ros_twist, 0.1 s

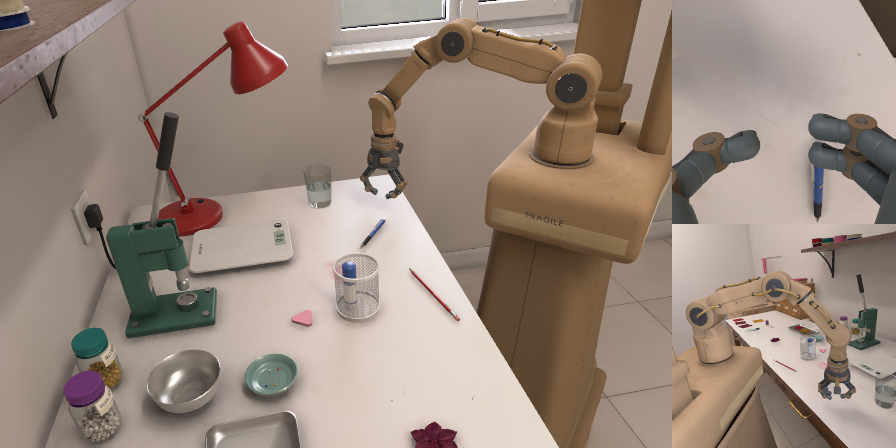R 126 -375 40, 9 1 -100, -9 100 0, 26, tips 0 -20 108, 10 20 109, -10 20 109. Camera 1070 206 631, -68 -52 -51, -58 81 -6

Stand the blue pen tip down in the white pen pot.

twist: {linear: {x: 0.084, y: 0.055, z: 0.023}, angular: {x: 0.00, y: -0.12, z: 0.05}}
gripper: {position: 0.026}
thumb: {thumb_x: 0.000, thumb_y: 0.000, thumb_z: 0.000}
index: {index_x: 0.000, index_y: 0.000, index_z: 0.000}
middle: {middle_x: 0.000, middle_y: 0.000, middle_z: 0.000}
